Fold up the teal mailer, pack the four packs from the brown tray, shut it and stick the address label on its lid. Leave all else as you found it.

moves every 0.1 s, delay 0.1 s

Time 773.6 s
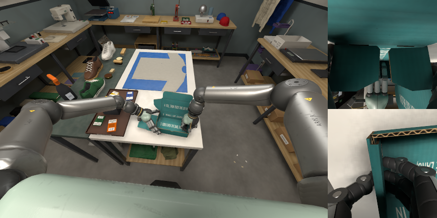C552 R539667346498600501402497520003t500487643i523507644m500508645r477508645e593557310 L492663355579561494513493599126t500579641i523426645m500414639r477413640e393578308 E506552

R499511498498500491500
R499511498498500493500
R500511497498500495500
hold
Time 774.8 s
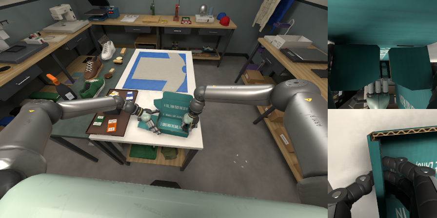C552 R539667345491600498402492520004t500486643i523508645m500508645r477508645e596558308 L492663354579561494513493599126t500579641i523426645m500413640r477413641e393577307 E506552

R502505497499502516500 L500500499
R501505497499502513500t500507498 L494499501498500500500r500502501
R501505497499501510500 L487498503495500501500
R501504497499500506500 L480494502495500501500
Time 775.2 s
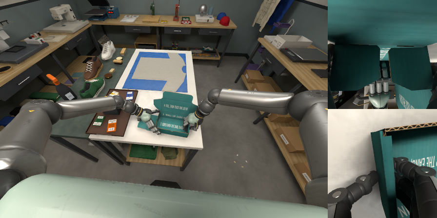C552 R540667345471596498406473522004t500487643i523509645m500509646r477509646e607561301 L491663354579561494513493599126t500579641i523426645m500413640r477412640e392577307 E506552

L478490499496501501500
R500504497t500505499i500495498 L479487497t500499500
L483487496
L490491496
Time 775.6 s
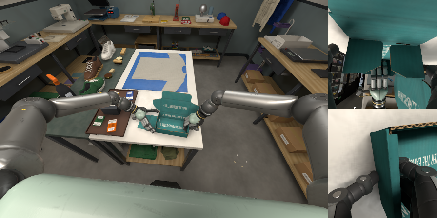C552 R540667345465594497409466522004t500487643i523510645m500509646r477509646e609562299 L482659354578561489513500599126t500577641i523428646m500413640r477414641e389574306 E506552

hold
hold
R500500499500500500500
L500499499
